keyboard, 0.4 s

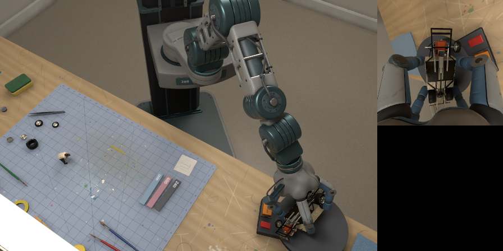R 298 881 350, 37 86 -35, 4 36 93, 91, tips 0 -57 157, 55 0 157, 0 53 157, -55 0 157. Camera 1758, 0 82 57, 100 0 0

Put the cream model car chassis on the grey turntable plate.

> a6 r11 s1 q10 z32 thumb 0 -12 0 index 13 0 0 middle 0 15 0 ring -14 0 0
